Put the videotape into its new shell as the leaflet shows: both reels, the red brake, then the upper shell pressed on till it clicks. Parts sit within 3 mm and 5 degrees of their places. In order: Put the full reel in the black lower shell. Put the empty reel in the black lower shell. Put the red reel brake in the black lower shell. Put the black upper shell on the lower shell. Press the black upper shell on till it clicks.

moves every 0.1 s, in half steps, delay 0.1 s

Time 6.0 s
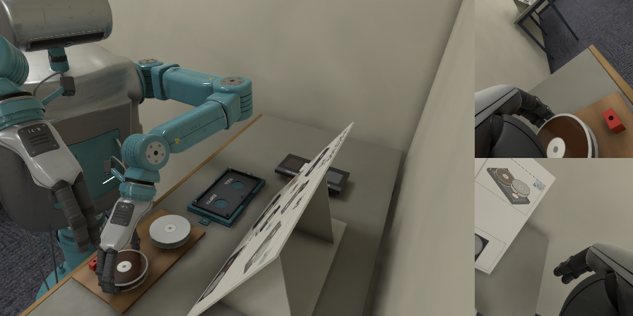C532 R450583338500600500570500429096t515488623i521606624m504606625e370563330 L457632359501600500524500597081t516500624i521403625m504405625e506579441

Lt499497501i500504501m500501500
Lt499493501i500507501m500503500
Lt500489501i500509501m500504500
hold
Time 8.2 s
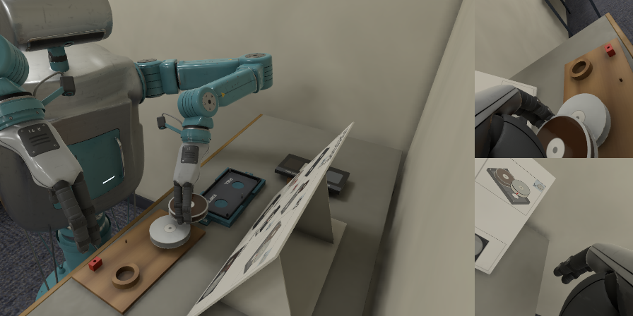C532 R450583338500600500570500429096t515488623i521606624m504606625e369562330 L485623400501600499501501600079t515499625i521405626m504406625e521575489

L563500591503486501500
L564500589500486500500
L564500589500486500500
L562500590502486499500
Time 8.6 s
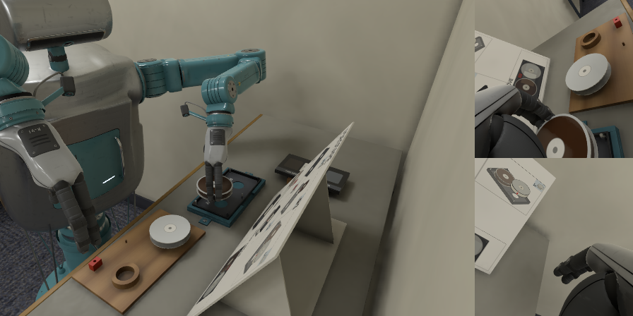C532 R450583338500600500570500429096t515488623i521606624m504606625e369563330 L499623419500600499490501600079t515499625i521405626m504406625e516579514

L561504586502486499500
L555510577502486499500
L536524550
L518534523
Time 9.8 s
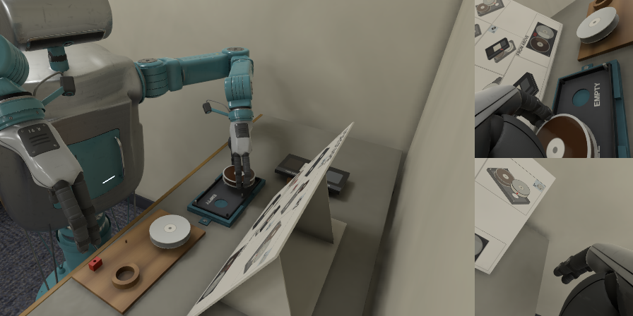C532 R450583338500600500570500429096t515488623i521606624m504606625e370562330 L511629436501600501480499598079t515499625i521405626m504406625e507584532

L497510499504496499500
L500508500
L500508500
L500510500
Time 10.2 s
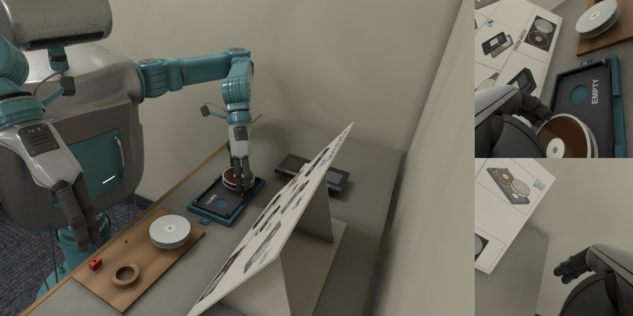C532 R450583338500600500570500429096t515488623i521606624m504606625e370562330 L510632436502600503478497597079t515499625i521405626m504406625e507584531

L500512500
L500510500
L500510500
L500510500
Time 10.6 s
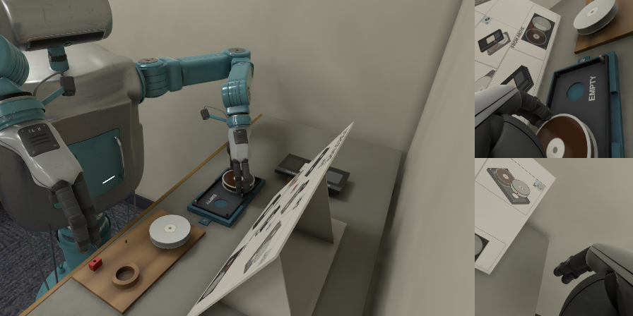C532 R450583338500600500570500429096t515488623i521606624m504606625e370562330 L510634436502600503478497598079t515499625i521405626m504406625e507584531

hold
hold
hold
L499500498500504500500t500495500i500503500m500502500
L499500496500506500500t499500500i500501500m500501500
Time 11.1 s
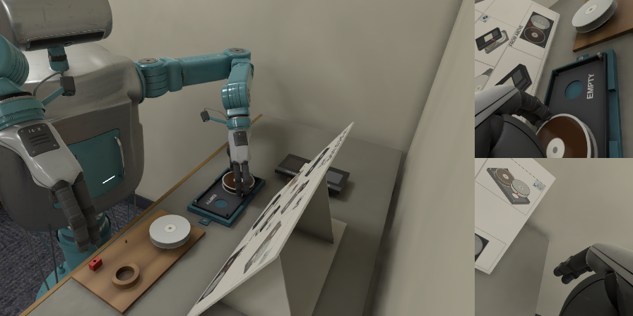C532 R450583338500600500570500429096t515488623i521606624m504606625e370562330 L510635436502600503478497598079t515499625i521405626m504406625e507584531

L500500496500506500500t500501500i500499500m500499500
L501500497500504500500t500501500i500498500m500498500
L499498498t500501500i500497500m500497500
Li500498500
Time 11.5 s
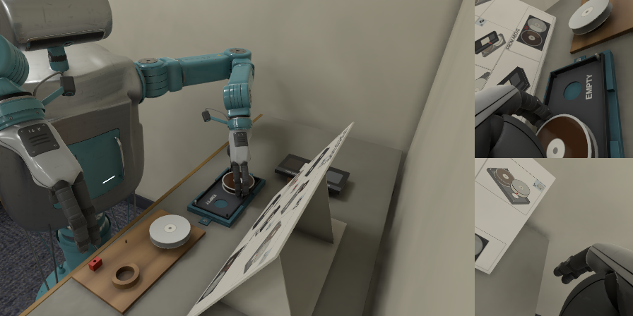C532 R450583338500600500570500429096t515488623i521606624m504606625e370562330 L510635435502600503482497598083t515502624i521403625m504405625e508584530

L500494500i500501500
L500488500
L500476500t501500501i500501500
L499462496500498500500
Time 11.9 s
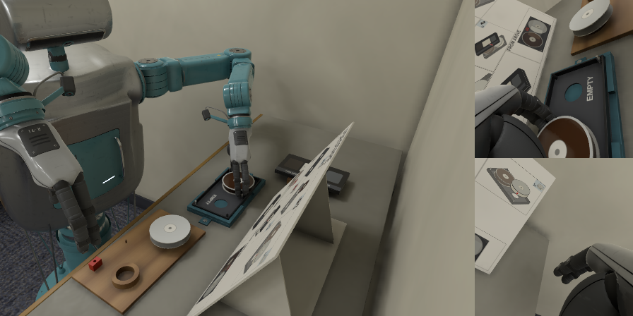C532 R450583338500600500570500429096t515488623i521606624m504606625e370562330 L510633435502600503482497598084t515503624i521404625m504403625e508584530

L486450482500486500500m500499500
L473448463500472500500t500501500i500499500e530476450
L459466443500458500500e542466415
L447486430499446498500t499501499e550464380
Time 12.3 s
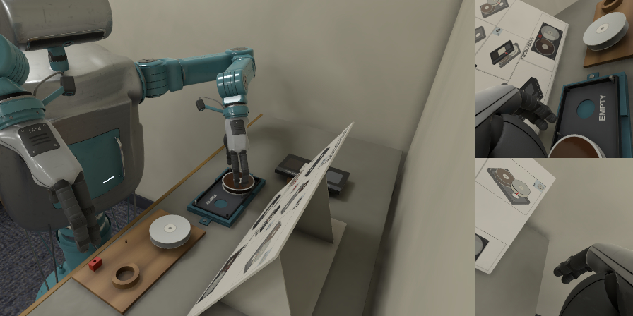C532 R450583338500600500570500429096t515488623i521606624m504606625e370563330 L506623430501600503468497595086t516503625i521403625m504402625e513579520

L442496422497440499500e545462345
L441498420496438500500e529462326
L441500420496438500500e507460317
L439500420497438499500
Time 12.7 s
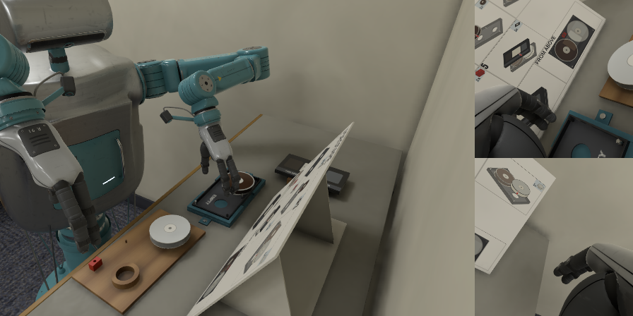C532 R450583338500600500570500429096t515488623i521606624m504606625e370563330 L494622413501600502431499572086t515504624i521402625m504402625e520571485

L439500420498438501500e458460323
L439500420498440501500e435446343
L443500423497442499500e418436364
L445500429497446499500e413450386
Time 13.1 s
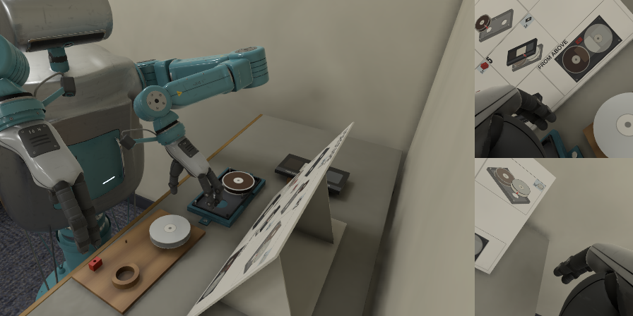C532 R450583338500600500570500429096t515488623i521606624m504606625e370563330 L482622396500600502406499535087t515504624i521402625m504402625e508560451

L456504442498460501500e432480417
L469508458498476501500
L484508480498488501500
hold
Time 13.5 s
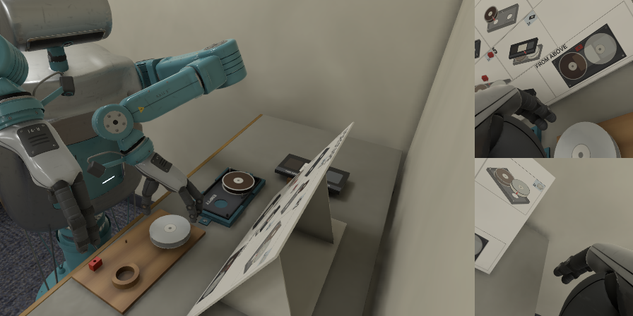C532 R450583338500600500570500429096t515488623i521606624m504606625e370563330 L474623385500600501400500509087t515504624i521402625m504402625e497559438

hold
hold
L500516500t500505500i500495500m500495500
L500534500t500508499i500492499m500491500
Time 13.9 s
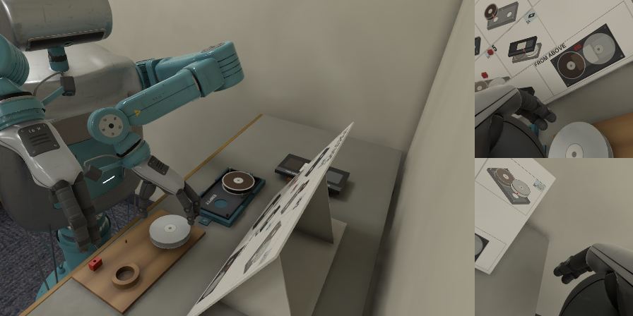C532 R450583338500600500570500429096t515488623i521606624m504606625e370563330 L473623385500600500400500508087t515504624i521402625m504402625e497559438

L500542500
L500538500499500498500
L500522500
L500508500
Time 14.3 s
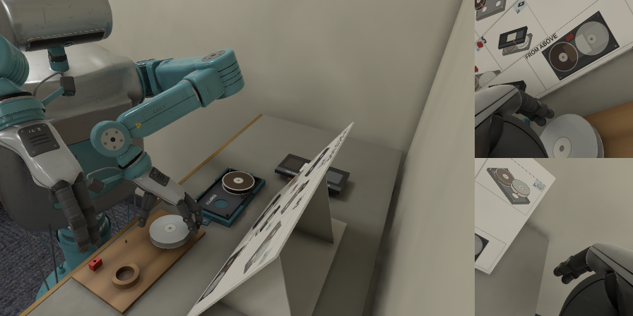C532 R450583338500600500570500429096t515488623i521606624m504606625e370563330 L473632385500600500400500508096t515511623i521395624m504394625e497564436

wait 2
Lt500496501i500505501m500505500
hold
Lt500494501i500506501m500505500
Lt500494500i500505500m500505500
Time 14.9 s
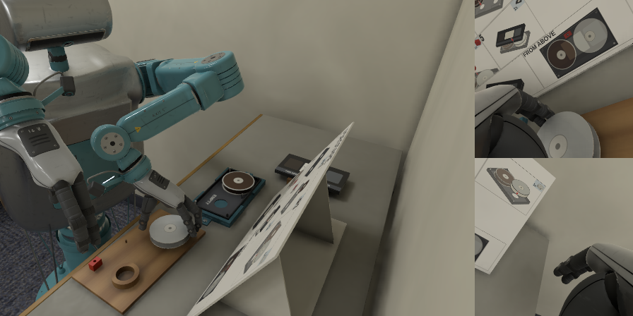C532 R450583338500600500570500429096t515488623i521606624m504606625e370563330 L473632385500600500400500508095t515508624i521399625m504398625e497564436

Lt500494500i500505500m500505500
Lt500495500i500499500m500505500
Lt500495500m500505500
Lt500494500m500505500
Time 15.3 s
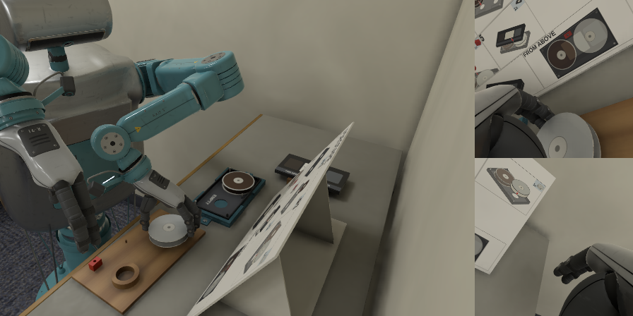C532 R450583338500600500570500429096t515488623i521606624m504606625e370563330 L473632385500600500400500508084t515501624i521402625m504403625e497564436

Lt500494500m500505500
Lt500497500i500502500m500501500
Lt500494501i500506501m500502500
Lt500490501i500508501m500503500
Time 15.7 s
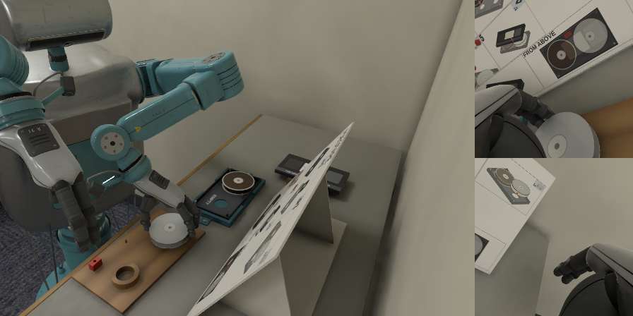C532 R450583338500600500570500429096t515488623i521606624m504606625e370563330 L473632385500600500400500508080t515498624i521401625m504406625e497564436

hold
Lt500489500i500507501m500505500
hold
hold
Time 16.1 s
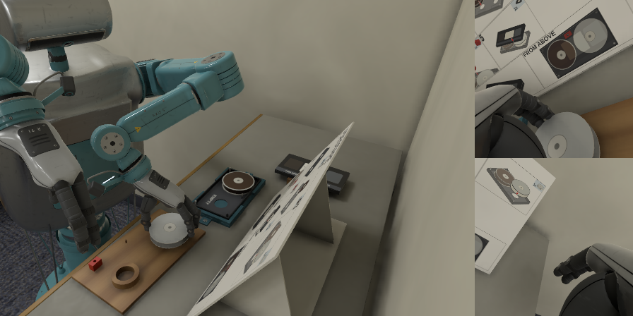C532 R450583338500600500570500429096t515488623i521606624m504606625e370563330 L473632385500600500400500508078t515497624i521402625m504406625e497564436

hold
L500494500
L500484500
L503470501
L507462506500496500500
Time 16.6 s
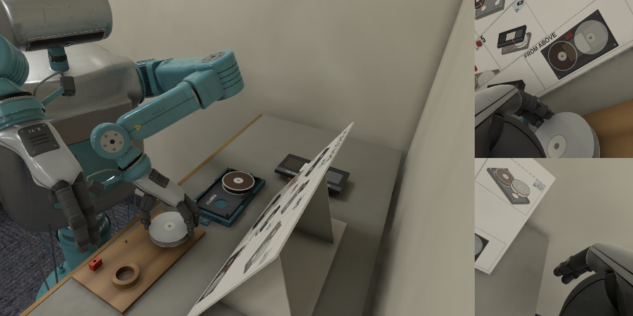C532 R450583338500600500570500429096t515488623i521606624m504606625e370563330 L473630385500600500400500509078t515497624i521402625m504407625e498562437

L525466527500488500500e513470529
L545478551500480500500e516452547
L558490568500474500500e519446559
L562496572500470500500e526464563
